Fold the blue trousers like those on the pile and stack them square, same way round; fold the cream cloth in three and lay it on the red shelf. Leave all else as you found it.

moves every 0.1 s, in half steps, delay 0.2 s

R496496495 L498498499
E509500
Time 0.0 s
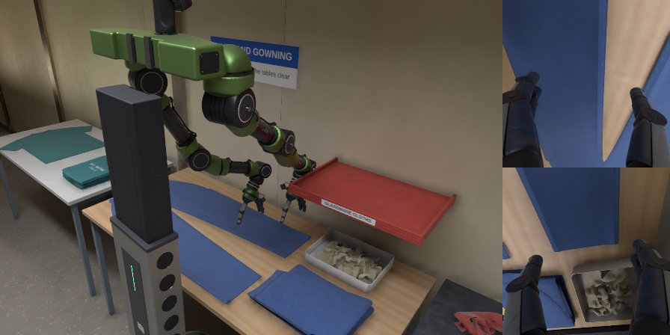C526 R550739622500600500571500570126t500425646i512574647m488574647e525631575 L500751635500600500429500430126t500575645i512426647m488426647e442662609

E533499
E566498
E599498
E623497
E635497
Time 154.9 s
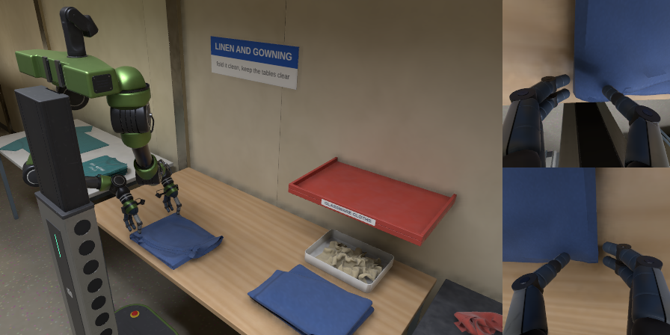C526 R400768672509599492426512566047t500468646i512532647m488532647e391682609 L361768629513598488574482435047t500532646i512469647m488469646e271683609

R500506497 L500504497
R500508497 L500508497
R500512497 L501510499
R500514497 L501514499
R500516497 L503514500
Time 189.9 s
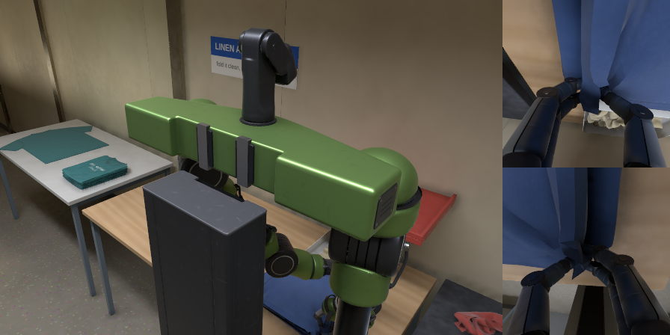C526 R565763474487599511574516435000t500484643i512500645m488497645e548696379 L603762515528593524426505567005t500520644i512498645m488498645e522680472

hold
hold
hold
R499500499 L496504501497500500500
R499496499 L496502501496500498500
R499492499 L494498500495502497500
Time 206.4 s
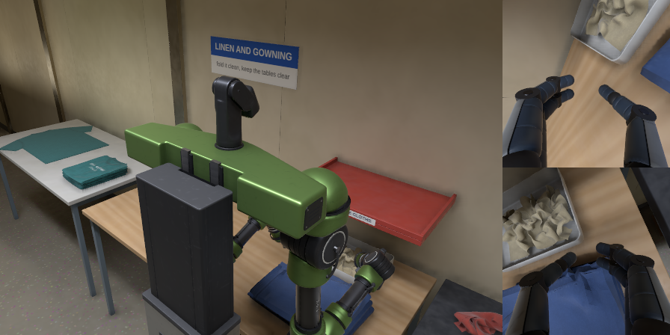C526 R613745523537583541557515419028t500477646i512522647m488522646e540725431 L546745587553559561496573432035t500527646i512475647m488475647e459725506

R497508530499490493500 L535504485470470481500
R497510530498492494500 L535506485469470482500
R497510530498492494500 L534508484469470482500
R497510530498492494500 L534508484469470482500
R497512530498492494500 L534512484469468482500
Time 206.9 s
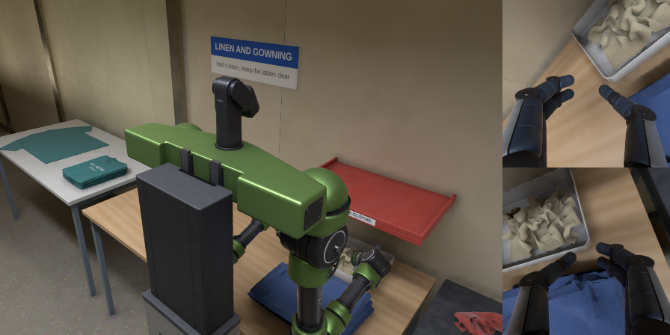C526 R612747530538581544563512423028t500477646i512522647m488522646e542725434 L553746584548565559522556420035t500527646i512475647m488475647e462725509

R497512530498492494500 L534510484469468482500
R499514530498492494500 L532512485469470482500
R498516528498490494500 L530512489470470481500
R500516527498490494500 L527514492470470481500
R501518528498490494500 L529516496469470482500
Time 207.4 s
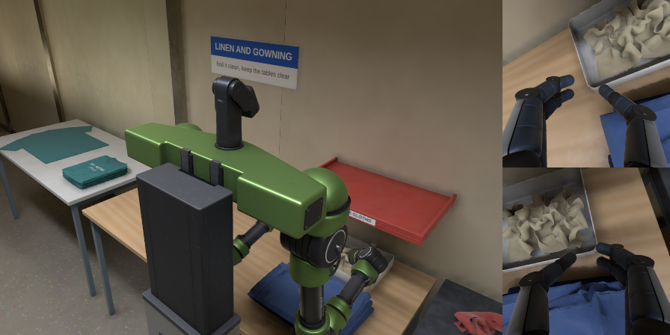C526 R612750536539581544567507427028t500477646i512522647m488522646e545725437 L561749581544572554546533418035t500527646i512475647m488475647e465724510

R505524533493492498500 L534526502468470488500
R509534540489492502500 L540534510468470494500
R513542545486492505500 L546546516467472499500
R514546543484490506500 L547550523469474501500
R513542536487492506500 L540548521474478501500
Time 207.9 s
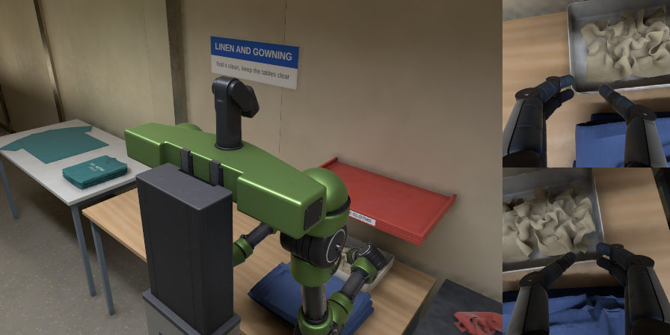C526 R613755543538582543572503431028t500477646i512522647m488522646e550723444 L568754581539580546566510426035t500527646i512475647m488475647e470723515

R510532526491494505500 L529538518482484500500
R505520514 L515524511490490501500
hold
hold
hold
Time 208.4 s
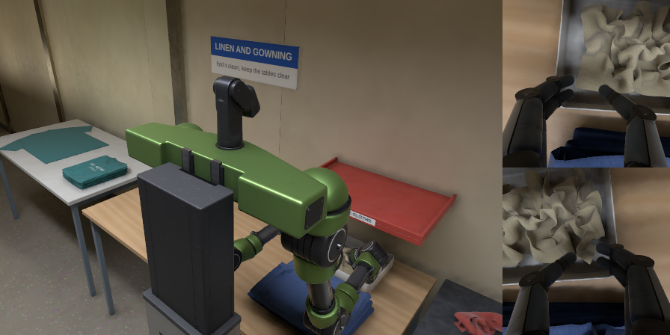C526 R616763550533586538575500434028t500477646i512522647m488522646e555720451 L575763585533587538575500434035t500527646i512475647m488475647e477720520

hold
R500500500498500501500t500502500i500498500m500499500 L501500502498500501500t500497499i500502499m500502499
R503502500494500502500t500509497i500493498m500494498 L503502503497500503500t500490497i500507498m500508498
R504504502491500505500t500503499i500498500m500498500 L505504503494500505500t500496499i500502499m500503499
R505506503491500508500t500509497i500493498m500493498 L507508505491502508500t500490497i500508498m500508498
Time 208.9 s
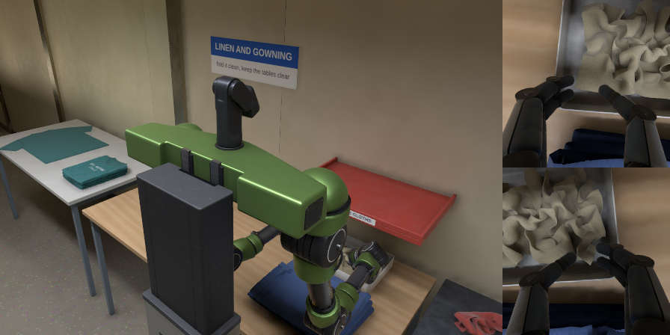C526 R616763550532587538575500434026t500478646i512522647m488522646e556720451 L575763585532587537576500434033t500526645i512475646m488476646e477720521

R505510503491500508500t500497501i500501501m500501501 L508508506491502508500t500500501i500500501m500500501
R505510503489500509500 L507508508489500509500t500494498i500505499m500505499
R505510503489500509500t500495502 L505508506489500509500t500506503i500496502m500496502
R504508502488500511500 L505508506489500509500t500506502
R504508502488500511500 L505510503487500509500t500506502
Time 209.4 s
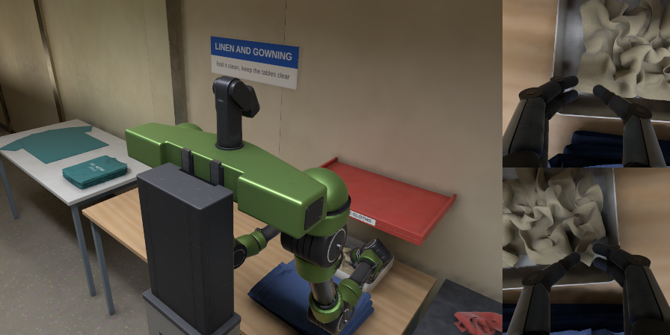C526 R617766551528591532575500434021t500481645i512518646m488519646e560718456 L576765587528591532575500434018t500517643i512481645m488482645e482717525

R504510502488500511500 L504510502487500509500
R503510500488500511500 L503512503486500512500m500499500
R501512502486500512500 L501512502486500512500
R500512500485500510500 L498512501486500512500
R500512500485500510500 L500512500488500511500
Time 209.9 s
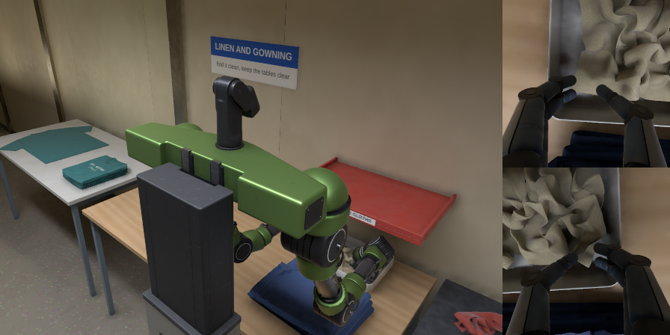C526 R618768551520595524575500434023t500479645i512519647m488519646e564715461 L577768587521595523575500434028t500523645i512477647m488478647e487714530

R500512500486500512500 L500512500488500511500
R500512500486500512500 L500512500486500512500
R500512500488500511500 L500512500486500512500
R500510500489500509500 L500510500488500511500
R499508498491500508500 L500508500491500508500
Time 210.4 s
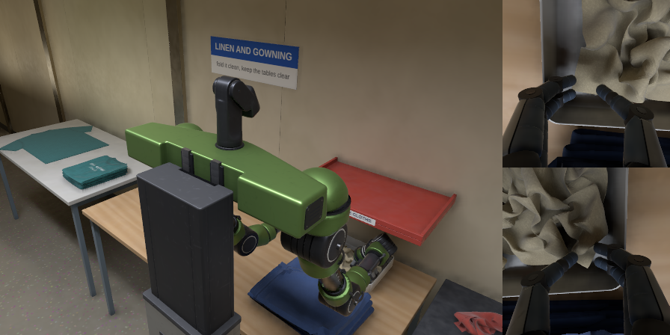C526 R618771551512598513575499434022t500479645i512519647m488518646e569710467 L578771587513598514575500434029t500523645i512477647m488478647e493709535

hold
Rm500503501
Lm500499500
Rm500504501
hold
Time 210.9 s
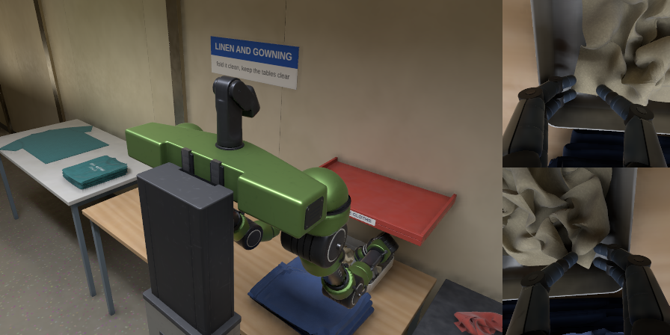C526 R618772552509599508575499434022t500479645i512519647m488518646e571708469 L578773588508599509575500434028t500523645i512477647m488479647e495707537

Rm500504501 Lm500498500
R500502497 L499502498
Rm500505501
R500504497 L499504498
Lm500497501
Rm500505501 L497502500
L497502500
R502504496m500506501 Lm500497500
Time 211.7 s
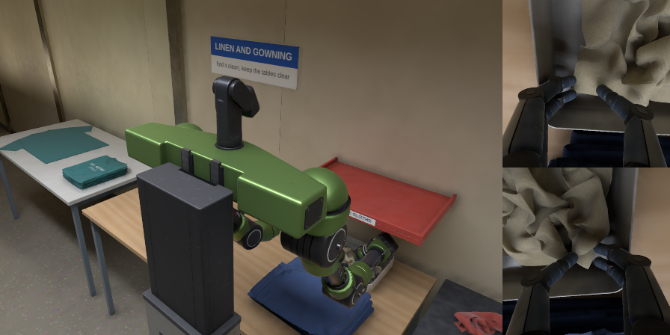C526 R618773552509599508575499434022t500479645i512519647m488518647e571708469 L578773587508599509575500434028t500523645i512477647m488478647e495707537

L497504500
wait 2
R502504496 L498504501
Rm500507500 Lm500496501
hold
Lm500495501
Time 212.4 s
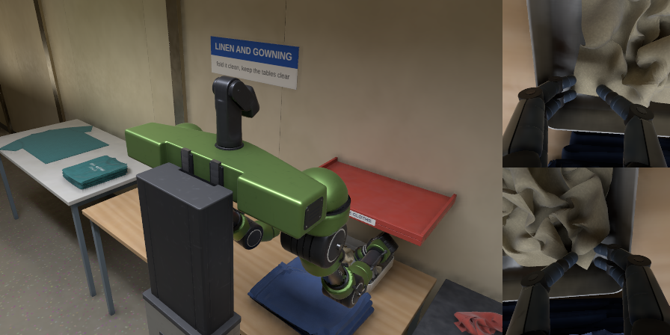C526 R618773552509599508575498434022t500479645i512519647m488518646e571708469 L578774587508599510575500434028t500523645i512477647m488478647e496707537

R502504496 L496502501
Rm500508502
hold
R502504496
hold
Lm500495500
Rm500503501
R500504497t500506498i500496499m500497499 L499502498
R499504498t500513495i500490497m500490497 L502504499
R497504503t500519492i500485495m500486495 L505504496
R494502505t500512496i500489497m500490497 L505502496
R492500507t500501501i500497500m500498500 L505500493
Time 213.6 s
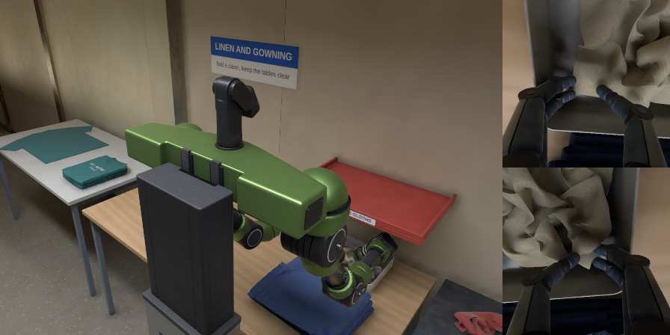C526 R618773552509599508575499434008t500488642i512513645m488513645e571708469 L578774587508599510575501434029t500523645i512477647m488476646e496706537

R491500505t500497503i500500501m500502502 L506500495m500499501
Rt500496503i500501501 Lm500501501
R498502501m500502501 L503502497
R500504500t500497502m500502501 Lm500504500
R500506500i500501501 L502504499m500505500
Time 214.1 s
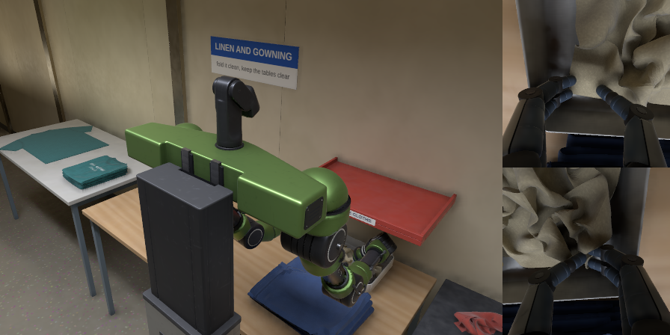C526 R617774553508599509575499434001t500491643i512509645m488509645e571708470 L579774587508599509575500434031t500523645i512477647m488472647e496706537

R500508500t500498501i500502501 Lm500506500
R500508500i500501501m500501501
Lm500507499
Rt500498501 Lm500508499
Lm500509499
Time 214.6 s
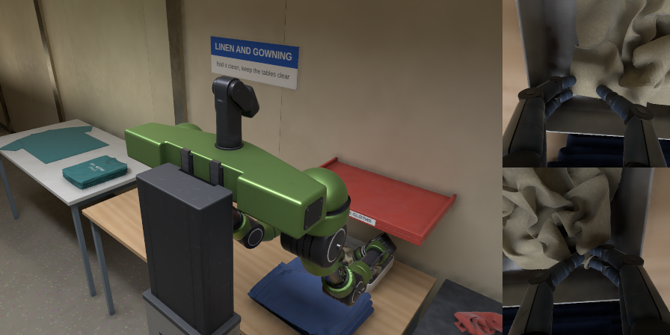C526 R617775553508599509575499434005t500489644i512511646m488511645e571707470 L579774587508599509575500434031t500523645i512477647m488473647e497706537

Lm500509499
Lm500509499
Lm500508498
Ri500501500 Lm500508498
Rm500502501
R499504498
hold
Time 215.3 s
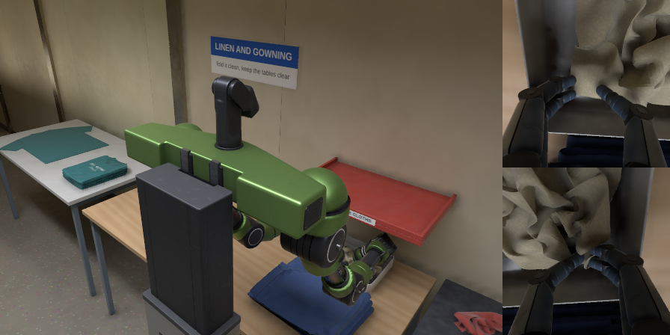C526 R617775553508599509575499434005t500489644i512511646m488510645e571707470 L579775587508599509575500434028t500523645i512477647m488480646e497706538

Lm500502500
hold
Lm500501500
Lm500500501
L500502497501500504500t500501500m500499501
L500504497501500510500
R499506498 L500506497501500513500m500498501
hold
Lm500497501
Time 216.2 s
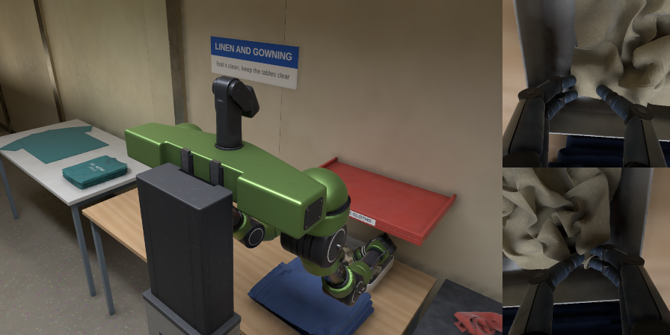C526 R617775553508599509575499434005t500489644i512512646m488510645e571707470 L580775587505599510575502434027t500523645i512477647m488481646e498704538

Lm500497500
Lm500497500
Lt500502501m500497500
R499504498
L497508497m500499500
Lt500502502m500501500
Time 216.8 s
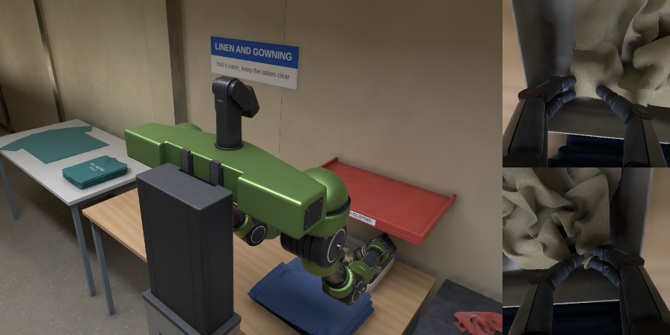C526 R617775553508599509575499434005t500489645i512512646m488510645e571707470 L580775586503600509575504434028t500522645i512477647m488477647e499704538

hold
Lt500503502
hold
Lt500504501
hold
Rt500501500i500498500m500500501 L496508498t500496501i500505500m500505500
R499506498t500509496i500491497m500493498 Lt500496500
Rt500518490i500484493m500486494 Lt500495500i500505500m500505500
Rt500523486i500481490m500481491 Lt500499500i500505500m500505500
Rt500519489 L494506500i500505500m500505500
Rt500516491i500488494 Li500505500m500505500
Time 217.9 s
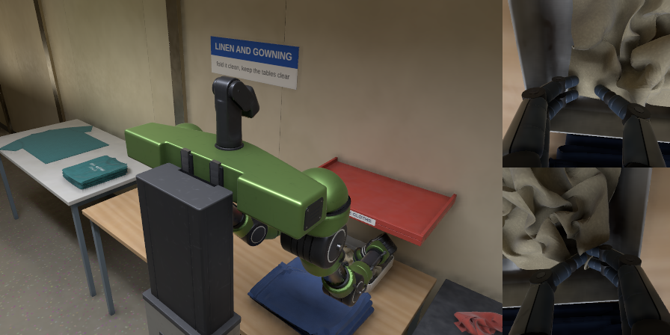C526 R617775553508599509575499434000t500496641i512503643m488508644e571707470 L580775586503600509575504434020t500520646i512482647m488483647e499704538

R496504501 Li500506500m500506500
Li500506500m500506500
R497506500 Li500506500m500506500
Li500506500m500506500
Li500506499m500507499
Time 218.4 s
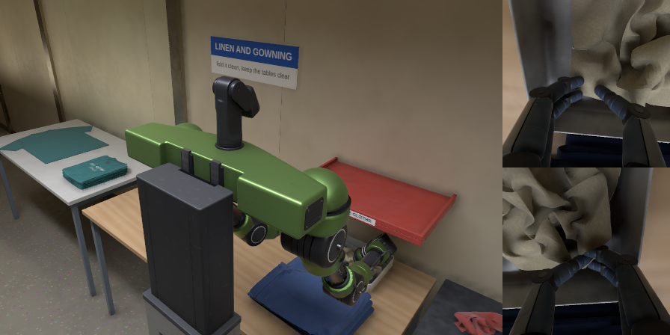C526 R617775553509599509575499434000t500497640i512502643m488507644e571707470 L580774586503600509575504434014t500521646i512490647m488490647e499704538

Li500506500m500503499
R496504501 Li500503500m500503499
Lt500487495i500508496m500511495
R496506501 Lt500477490i500515491m500519491
Lt500472486i500519488m500524488
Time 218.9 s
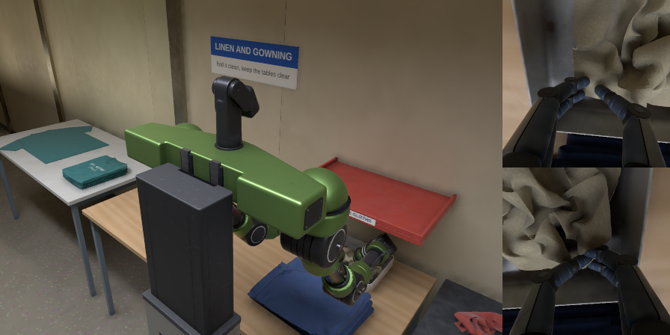C526 R617775553509599508575499434000t500497640i512502643m488507644e571707471 L580774587503600510575504434009t500521646i512497647m488492647e499704538

L499504498t500481489i500515491
Lt500482491
R497504500 L499504498
hold
L499506498t500482490
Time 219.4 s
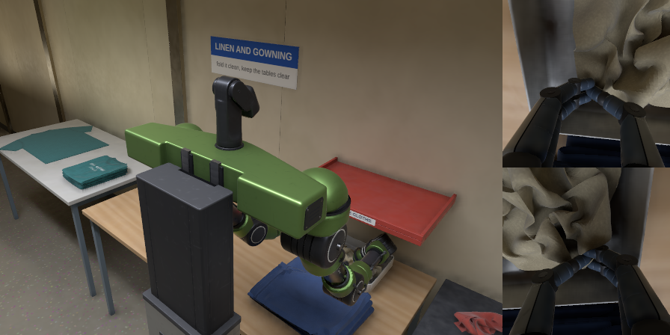C526 R617775553509599508575499434000t500497640i512502643m488507644e571707471 L580775586502600510575505434000t500509642i512503643m488502643e499704538

R497506500 Li500515492
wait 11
L499506498
hold
hold
hold
hold
hold
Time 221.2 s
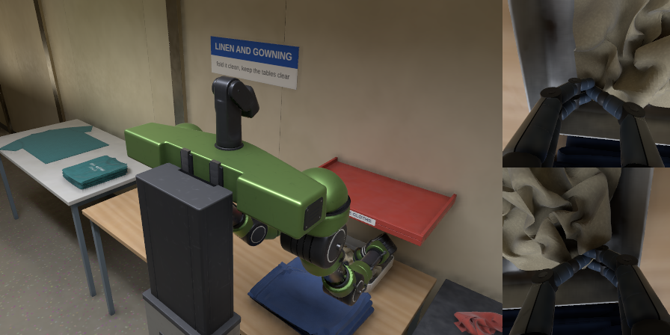C526 R617775553509599508575499434000t500497640i512502643m488507644e571707471 L580775587502599510575505434000t500509642i512503643m488502643e499704539

hold
hold
hold
hold
hold
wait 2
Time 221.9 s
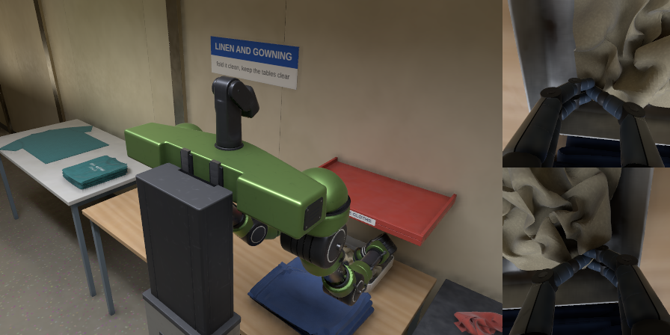C526 R617775553509599508575499434000t500497640i512502643m488507644e571707471 L580775587502599510575505434000t500509642i512503643m488502643e499704539

hold
hold
hold
hold
hold
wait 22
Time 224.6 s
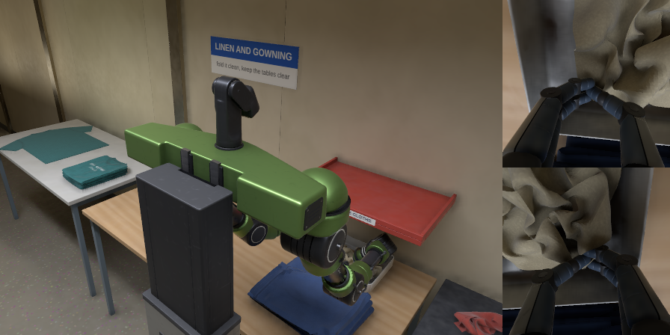C526 R617775553509599508575499434000t500497640i512502643m488507644e571707471 L580775587502599510575505434000t500509642i512503643m488502643e499704539

hold
hold
hold
hold
hold
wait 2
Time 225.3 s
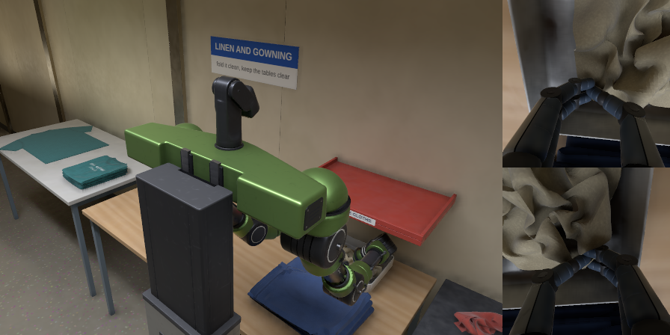C526 R617775553508599508575499434000t500497640i512502643m488507644e571707471 L580775587502599510575505434000t500509642i512503643m488502643e499704539

hold
hold
hold
hold
hold
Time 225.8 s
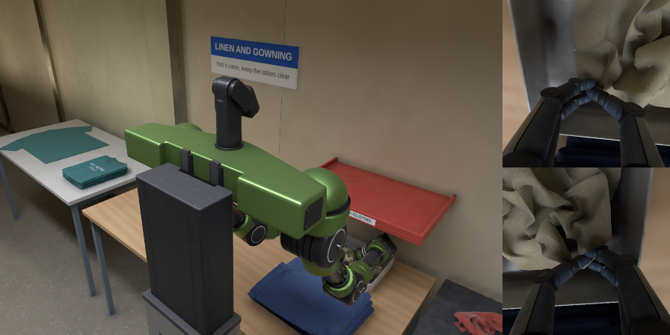C526 R617775553508599508575499434000t500497640i512502643m488507644e571707471 L580775587503599510575505434000t500509642i512503643m488502643e499704539

hold
hold
hold
hold
hold
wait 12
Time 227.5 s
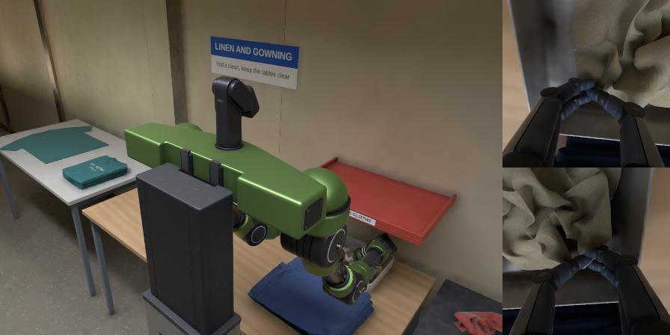C526 R617775553508599508575499434000t500497640i512502643m488507644e571707471 L580775587503599510575505434000t500509642i512503643m488502643e499704539

hold
hold
hold
hold
hold
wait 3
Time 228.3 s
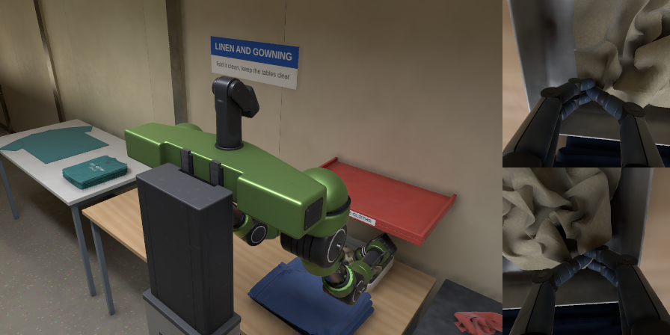C526 R617775553508599508575499434000t500497640i512502643m488507644e571707471 L580775587503599510575505434000t500509642i512503643m488502643e499704539

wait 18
R496502498503500500500 L497502497502500499500
R496498498506500498500 L499500496505500496500
R496492498510500494500 L500494494508500491500
R495486497512500489500 L501486492512500487500
R496478495515500487500t500516491 L499478490514500483500
